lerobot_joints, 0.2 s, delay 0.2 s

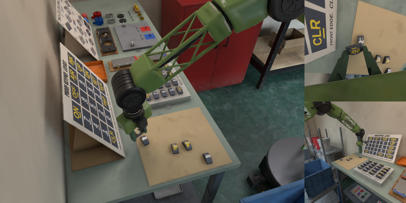R joints -9 60 67 -4 59 63, 1041 143 916, -9 -7 -99, -78 -61 12, 40. Torso joints 708. Base. Camera 1039 676 1613, -6 -71 -70, -100 9 0
{"j1.pos": -9.1, "j2.pos": 59.7, "j3.pos": 67.2, "j4.pos": -4.0, "j5.pos": 58.8, "j6.pos": 63.4, "grip.pos": 38, "t1.pos": 707.8, "forward.pos": 0.0, "left.pos": 0.0, "turn_left.pos": 0.0}

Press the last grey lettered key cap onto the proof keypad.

{"j1.pos": -2.2, "j2.pos": 56.0, "j3.pos": 76.3, "j4.pos": -0.5, "j5.pos": 54.7, "j6.pos": 87.6, "grip.pos": 29, "t1.pos": 707.8, "forward.pos": 0.1, "left.pos": 0.0, "turn_left.pos": 0.0}
